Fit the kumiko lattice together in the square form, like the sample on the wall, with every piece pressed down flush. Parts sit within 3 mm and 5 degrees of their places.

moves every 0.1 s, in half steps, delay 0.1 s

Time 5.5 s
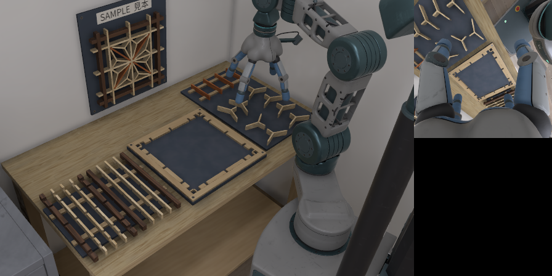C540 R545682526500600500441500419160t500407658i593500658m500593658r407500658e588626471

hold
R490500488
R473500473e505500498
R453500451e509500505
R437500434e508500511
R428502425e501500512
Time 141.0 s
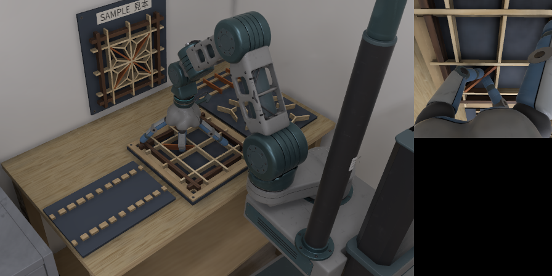C540 R493735519499600500497500400000t500490657i629500633m500509657r379500640e526621477

Rt500496500m500505500
Rt500493499m500506500
Rt500492499m500506500
Rt500496499m500504501
Rt500502500m500500501
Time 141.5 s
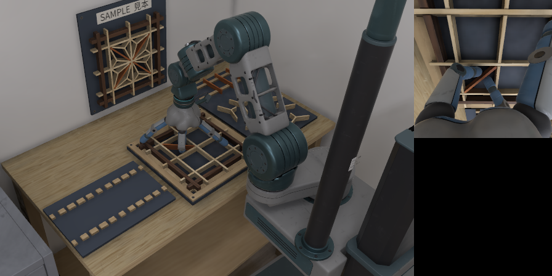C540 R493736519499600500497500400014t500482657i629500633m500515657r379500640e526621478

hold
Rt500504501m500498500
hold
Rt500501500
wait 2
R502476500
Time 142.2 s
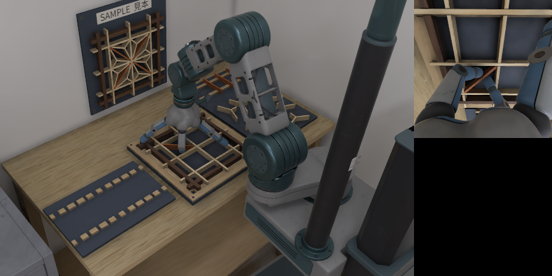C540 R493736519499600500497500400009t500486657i629500633m500514658r379500640e526621478

R503452505500504500500
R509442530500512500500
R517446562500520500500
R525466590498524500500
R529486601500526500500
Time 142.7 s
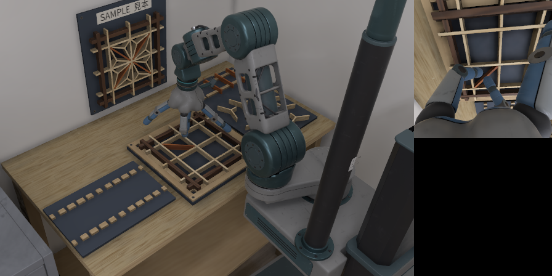C540 R496724528499600500487500401009t500486657i629500633m500514658r379500640e529618477

R530498605500526500500
R530500605500526502500
R532500607500526502500
R532500607502526500500e504528572
R530500605502526500500e504534570
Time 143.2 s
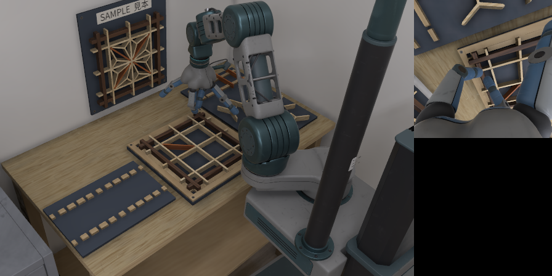C540 R504723555498600500464499407009t500486657i629500633m500514658r379500640e530622496

R531500603502528500500e507530572
R532502605502528502500e513530577
R532502607502526502500
R530500605502526500500
R528502605502526500500
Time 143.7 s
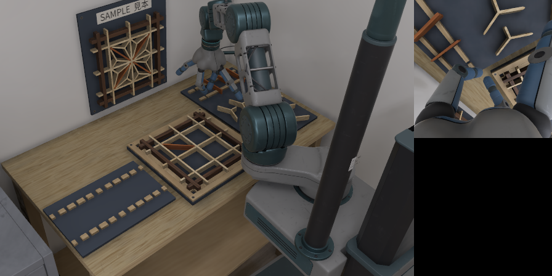C540 R512723583498600501442500419009t500486657i629500633m500514658r379500640e532631516

R529508603502526500500
R528516592504522503500
R518530558504516503500
R508538526502508500500
R499526506
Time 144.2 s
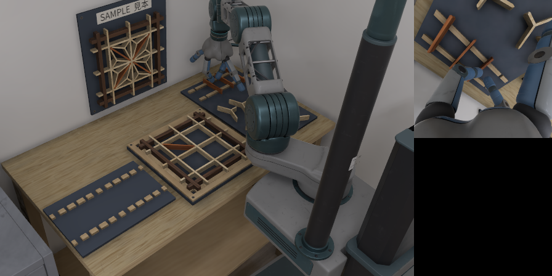C540 R519728605498600502427500431009t500486657i629500633m500514658r379500640e537641536

hold
hold
hold
hold
R500504500
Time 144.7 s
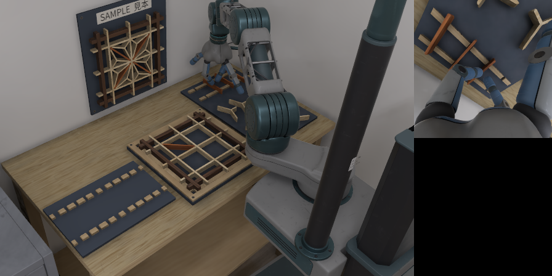C540 R519730605498600502427500432009t500486657i629500633m500514658r379500640e536643537

R500508498
R502510498500500502500
R502510498
R504510499
R500512498
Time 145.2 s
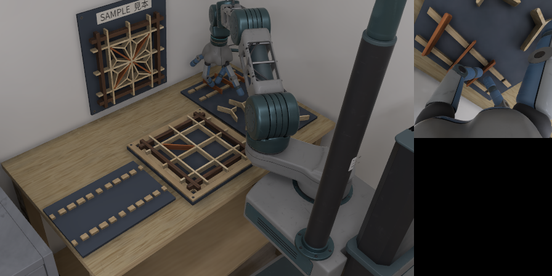C540 R519732605497600502427500432009t500486657i629500633m500514658r379500640e537643537

R500512498
R500512500502500500500
R500512500
R500510500
R500508500
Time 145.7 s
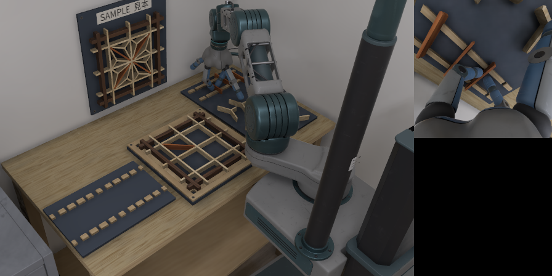C540 R519735604497600503427500432009t500486657i629500633m500514658r379500640e536644537

hold
R500502500
hold
hold
hold
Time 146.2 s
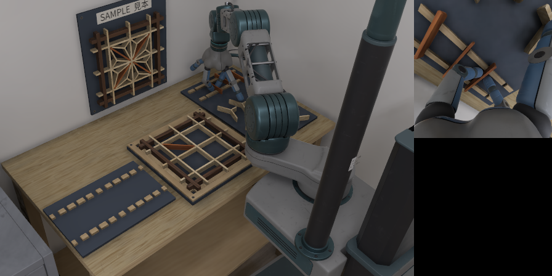C540 R519736605497600503427500432009t500486657i629500633m500514658r379500640e536645537

Rt500504500m500495500
Rm500493499
hold
Rt500503500m500495498
Rt500504499m500494496
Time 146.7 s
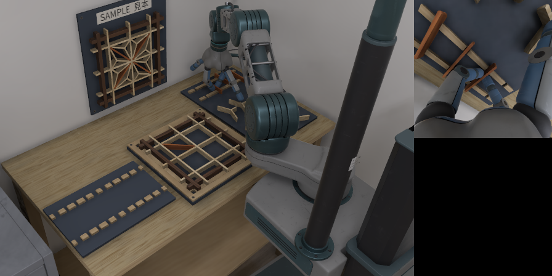C540 R519736605497600503427500432002t500489658i629500633m500510658r379500640e536645537

Rt500506498m500492495
Rt500507497m500492495
Rt500508496m500490494
Rt500508495m500489493
Rm500487493
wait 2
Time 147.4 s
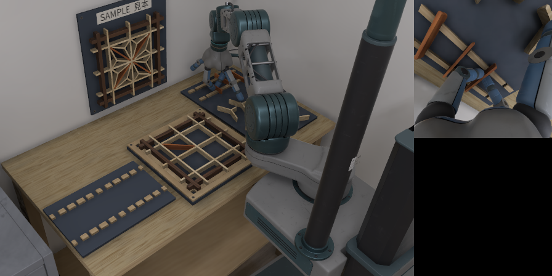C540 R519736605497600503427500432000t500490658i629500633m500509657r379500640e536645537

R500486498
R500470498
R499450492500504500500e499482482
R498440477498510500500
R493446446498516500500
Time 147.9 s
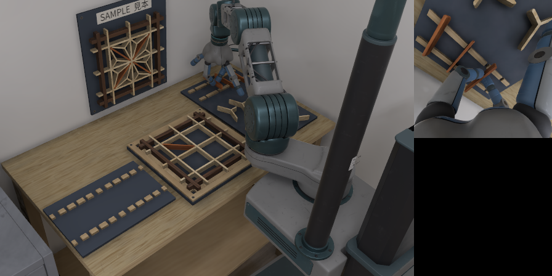C540 R519729603497600503426500433000t500490658i629500633m500509657r379500640e536642535

R489466415498520498500
R486482398498522498500
R484494394496522497500
R486500394496522497500
R484500394496522497500
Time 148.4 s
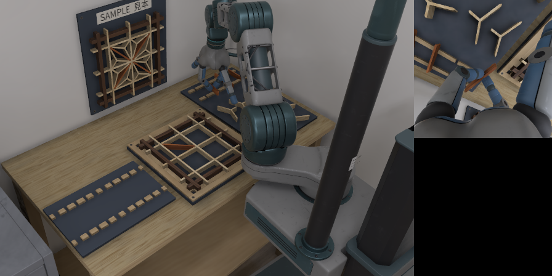C540 R515722580499600502415500448000t500490658i629500633m500509657r379500640e534630516

R485500392496522499500
R484500394496522499500
R484500394496522499500
R484500394496522497500e500482419
R484500394496522497500
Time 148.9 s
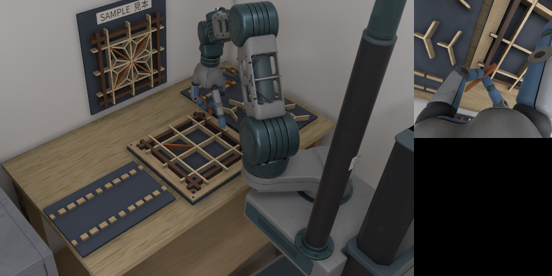C540 R511722551499600501406500467000t500490658i629500633m500509657r379500640e533621495

R484500394496522499500
R484498396496522499500
R484500396496522499500
R484500394498520500500
R484500396498520500500
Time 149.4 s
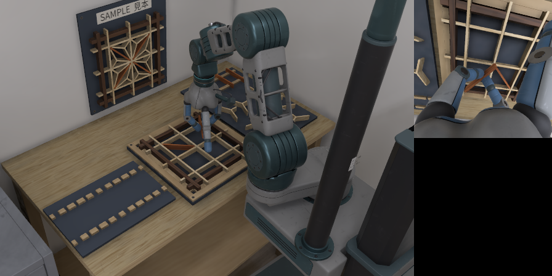C540 R507722523500600499401500487000t500490658i629500633m500509657r379500640e535616474

R486504398496520499500
R486512406496518499500
R491524435496512499500
R495530469498506500500
R499522492
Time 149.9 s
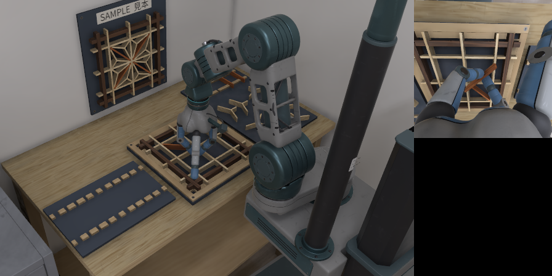C540 R503726501500600497400500502000t500490658i629500633m500509657r379500640e537614460

R500508498
R500500500
hold
hold
hold
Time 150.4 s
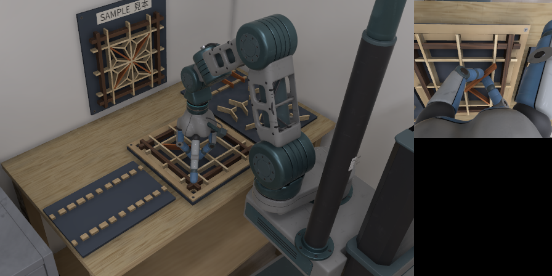C540 R503728500500600497400500503000t500490658i629500633m500509657r379500640e536614460

hold
R500504502498500500500
R502506502
R501506504496500499500
R502506502
R501510504
R502512502
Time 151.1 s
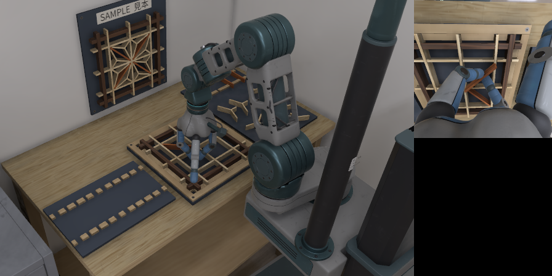C540 R503729501500600495400500503000t500490658i629500633m500509657r379500640e535615463

R501508504
R499506506
R499506506
R500508502
R500510498502502500500
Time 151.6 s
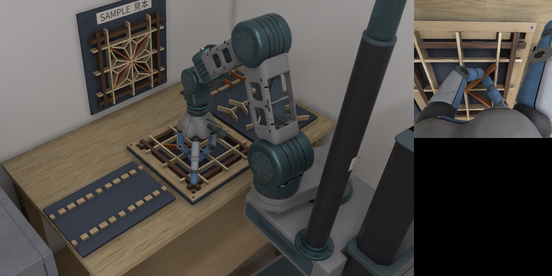C540 R503731502500600495400501502000t500490658i629500633m500509657r379500640e534616465

R500510498504502501500
R500510498504500501500
R500510498506500501500
R500512498506500501500
R500510498504500501500
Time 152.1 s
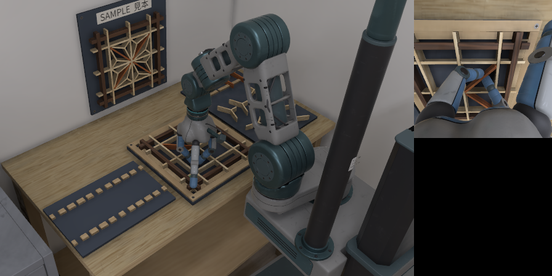C540 R503734502500600498400500503000t500490658i629500633m500509657r379500640e534616465

R500506498502500500500
R500502500502500500500
hold
R500500500
hold
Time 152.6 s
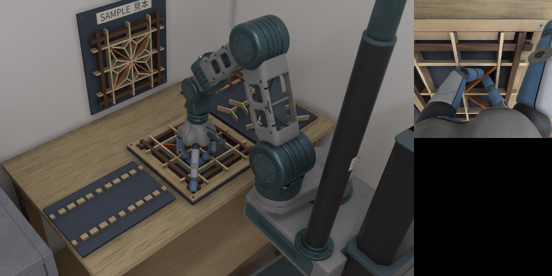C540 R503736502500600500400499503000t500490658i629500633m500509657r379500640e533616464

Rt500493500m500506500
Rt500492499
Rt500492499
Rt500496500m500505501
Rt500502501m500501501
Rt500504501m500499501
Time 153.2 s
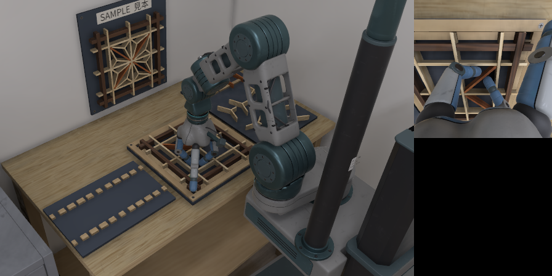C540 R503736501500600500400500503014t500482657i629500633m500515657r379500640e533616464

hold
Rt500502500
Rt500501500
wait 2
R500476500
R501450506500498500500
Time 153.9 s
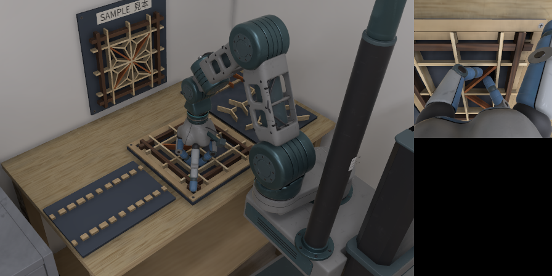C540 R503736502500600500400500503009t500486658i629500633m500514658r379500640e533616464

R508440536500490500500
R514450568500484500500
R520470595500480498500
R524488606500480498500
R525498610500480500500e490520569
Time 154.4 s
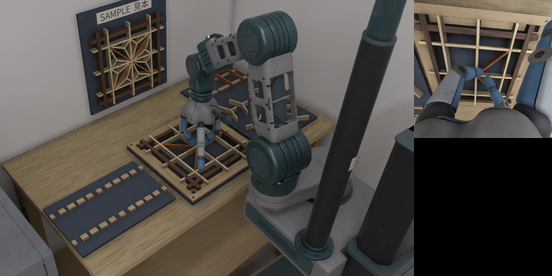C540 R506724514500600501400500493009t500486658i629500633m500514658r379500640e537614465

R525500612502480500500
R526500608502478500500
R523500610502478500500
R525500610502480500500
R525500610504480501500
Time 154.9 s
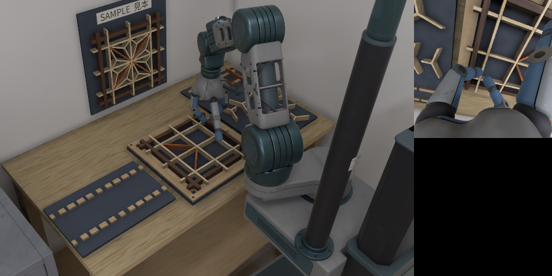C540 R513723543500600500404500473009t500486658i629500633m500514658r379500640e534619486

R523500610504480501500
R523500610502480500500
R525500610502480502500
R525500610502478502500
R525500610504478501500
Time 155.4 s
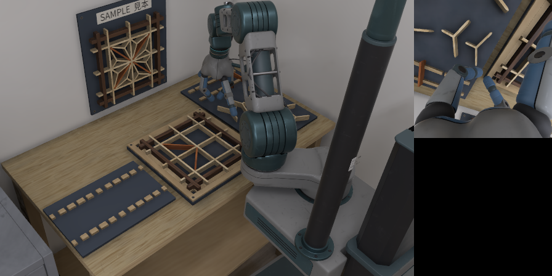C540 R519723572499600501410500456009t500486658i629500633m500514658r379500640e535626508

R523502610504480501500e512544581
R523502610502480502500e518548584
R524502608502480502500e521548589
R526508606502480502500e525552588
R523516598504482501500
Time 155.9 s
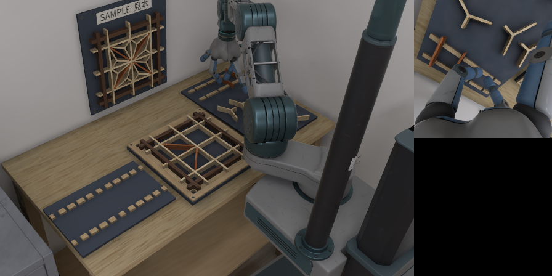C540 R526723601498600502421500439009t500486658i629500633m500514658r379500640e539638532

R513530563504488501500
R505538527502494502500
R499526506
R500510502502500500500
hold
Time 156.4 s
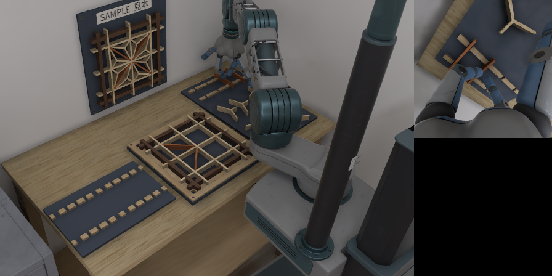C540 R529730615497600502427499431009t500486658i629500633m500514658r379500640e543648545

hold
hold
R500504498
R503506496
R503508496
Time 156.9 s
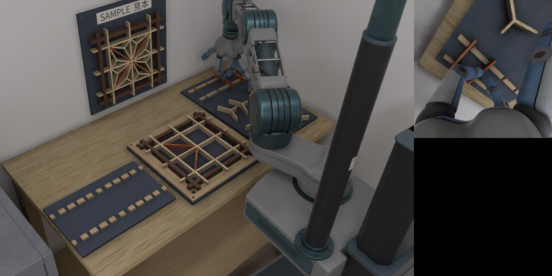C540 R529731615497600503427500431009t500486658i629500633m500514658r379500640e543648545

R503508496
R502510498
R502512500
R502512500
R500512500
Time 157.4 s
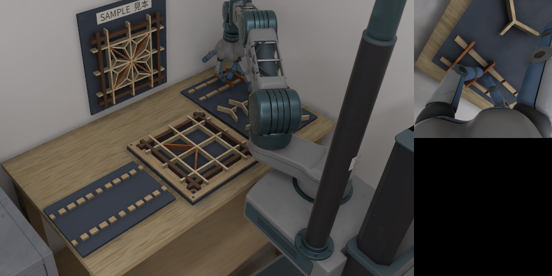C540 R530733615497600503427500431009t500486658i629500633m500514658r379500640e543648545

R500510500
R500510500
R500508500
hold
hold
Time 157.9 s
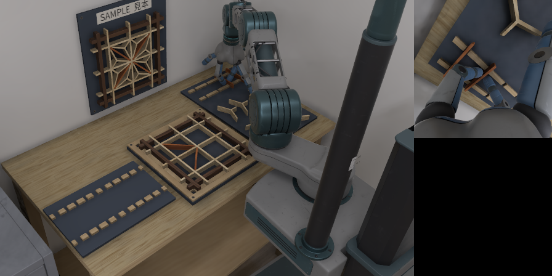C540 R530736615497600503427500431009t500486658i629500633m500514658r379500640e543649545

hold
Rt500504500m500494498
hold
Rt500504500
Rt500503499m500496499
Rt500505498m500494498
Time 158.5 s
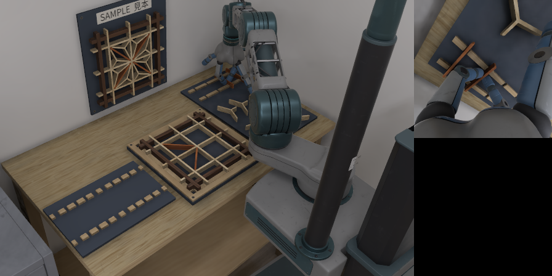C540 R530736615497600503427500431002t500489658i629500633m500510657r379500640e543649545

Rt500506498m500492498
Rt500507497m500491497
Rt500508497m500490496
Rt500508496m500489494
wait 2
R500488500
R500472498
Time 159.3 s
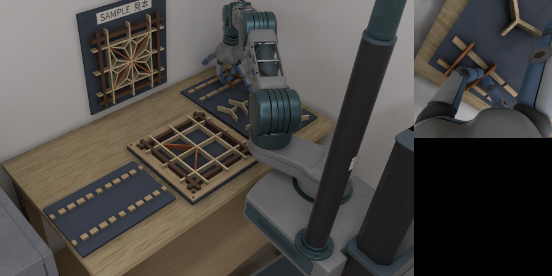C540 R530736615497600503427500431000t500490658i629500633m500509658r379500640e543649545

R499452492500504500500
R497440481500510500500
R486446453498518498500
R477464423498522498500
R470482403498524498500e472456418
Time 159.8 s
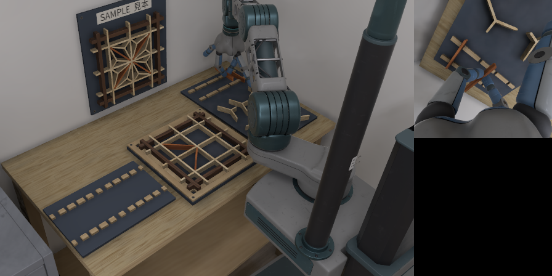C540 R528724608498600503421500438000t500490658i629500633m500509658r379500640e542641539

R471492399496526497500e474462416
R471498399496526499500e479466421
R469500401496524499500e481470422
R469500399496524497500e481470424
R469500399496524497500
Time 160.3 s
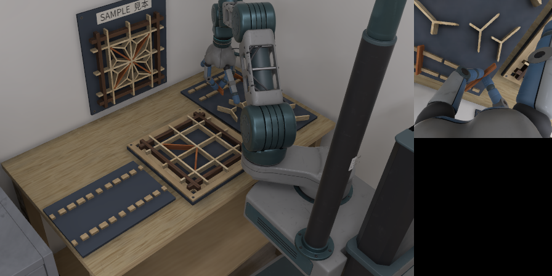C540 R520722581499600502409500458000t500490658i629500633m500509658r379500640e536631517

R471500401496526499500
R471500401496526499500
R471500401496524499500
R471500401496524499500
R471500401496524499500
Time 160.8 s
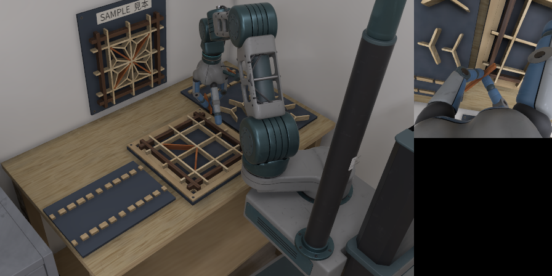C540 R512722555500600500402500480000t500490658i629500633m500509658r379500640e533623497

R471500401496524499500
R470504405496524499500
R473512414496520499500
R482524442496514499500
R493530472
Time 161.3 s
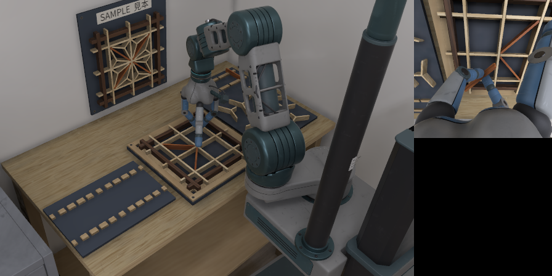C540 R504724531500600498400500501000t500490658i629500633m500509658r379500640e532618480

R497522493
R500508498500500500500
R500500500
hold
hold
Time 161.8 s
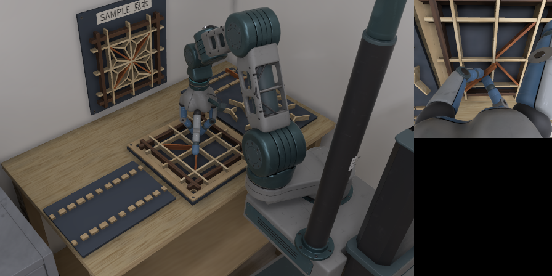C540 R504728529500600497400500503000t500490658i629500633m500509658r379500640e531619480

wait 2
R502502502498500500500
R502506502498500502500
R501508504496498501500
R502508502e499510506
R501510504
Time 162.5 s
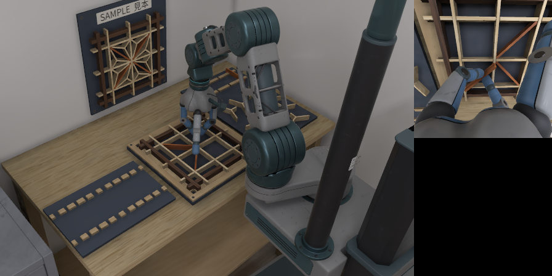C540 R504729529500600495400500503000t500490658i629500633m500509658r379500640e531619482

R502510502
R501508504
R499506506
R499506504
R500508502
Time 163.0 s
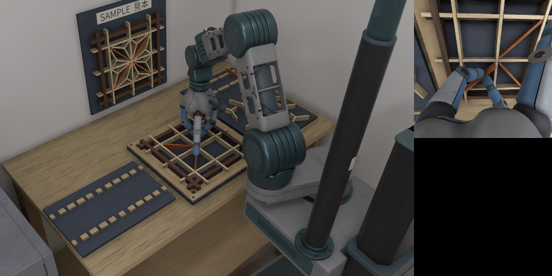C540 R504731530500600495400500502000t500490658i629500633m500509658r379500640e531621483

R500510500502500500500
R500512500504500501500
R502512500504500501500
R500510500506502501500
R500510500
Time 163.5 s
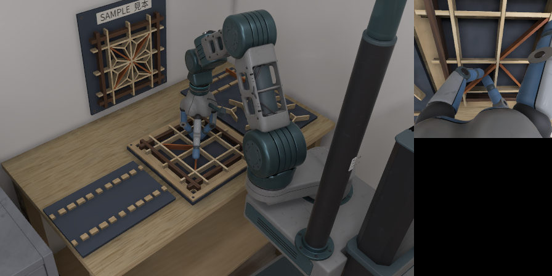C540 R504733530500600497400500502000t500490658i629500633m500509658r379500640e530622484

R500510500504500501500
R500510500t500501499m500498498
R500498502498500500500t500501498m500499498
hold
Rt500503497m500496497
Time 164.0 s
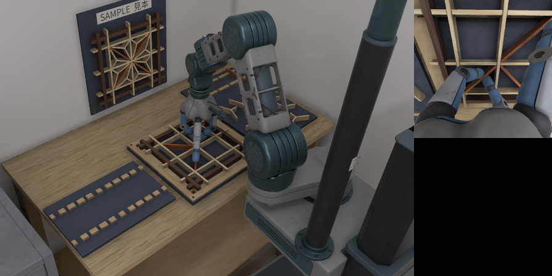C540 R504735530499600499400499503002t500489658i629500633m500510658r379500640e530622483

R500500498t500504498m500493496
Rt500505498m500491495
hold
hold
Rt500496500m500506500
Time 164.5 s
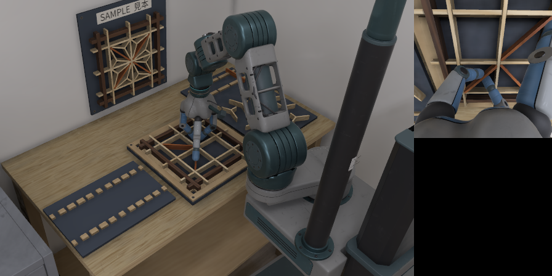C540 R504734530499600498400499503001t500490657i629500633m500510657r379500640e530622483

Rt500494500
Rt500493500m500506500
Rt500497500
Rt500501500m500500501
Rt500503500
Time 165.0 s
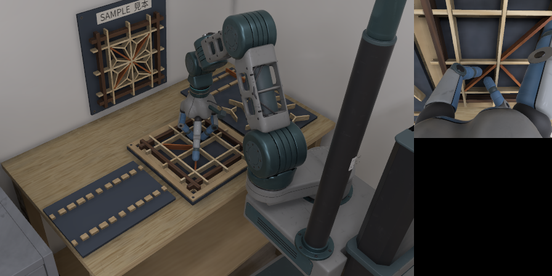C540 R504734530499600498400499503012t500485657i629500633m500516657r379500640e530622483

Rm500498501
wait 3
R500476500500498500500
R503454507500496500500
R512446535500490500500
R525454567500484500500
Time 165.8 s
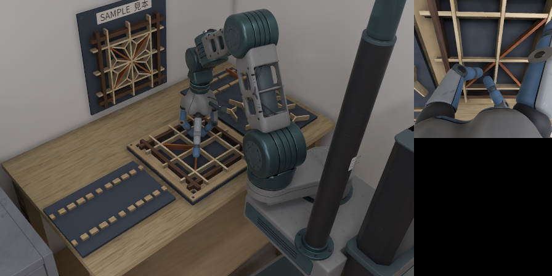C540 R504730530499600499400499501008t500486657i629500633m500514658r379500640e531620481

R533472591500480500500
R537490600502478500500
R537498602502476500500
R536500604502476500500
R538500604502478500500
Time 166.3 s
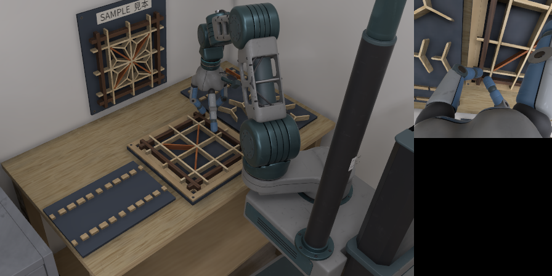C540 R513723553500600499401499483008t500486657i629500633m500514658r379500640e533622495

R539502602502478500500
R539500602502478500500e513532573
R539500602504478501500e515534574
R539500602504478501500e517536576
R538500604502478500500
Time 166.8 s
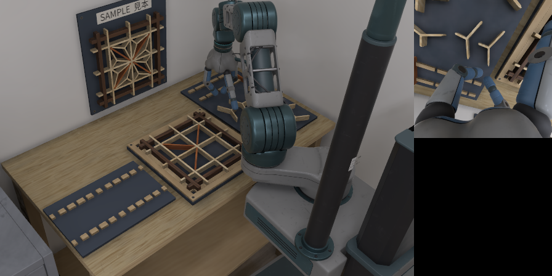C540 R523723580500600500407500462008t500486657i629500633m500514658r379500640e537629515

R537500602502478500500
R537502602504476501500
R539500602504476501500
R539502602502478502500
R537510600502480502500
